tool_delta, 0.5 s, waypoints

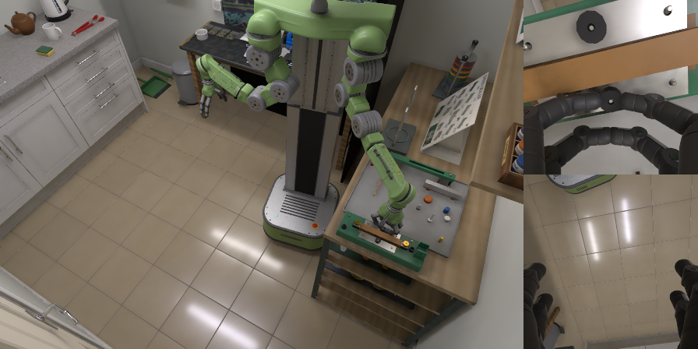R -296 1198 1408, 0 100 0, -61 0 -79, 126, tips 18 -74 147, 18 74 147, -18 74 147, -18 -74 147. L 468 1282 714, 0 100 0, -71 0 70, 14, tips 19 14 131, 18 -16 131, -18 -5 129, -18 5 129. Base. Camera 1341, -3 79 62, 100 4 0

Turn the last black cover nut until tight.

R500500500500500500500r500500500 L500499500500500501502t500502500i500498500m500499500r500501501 B500500500
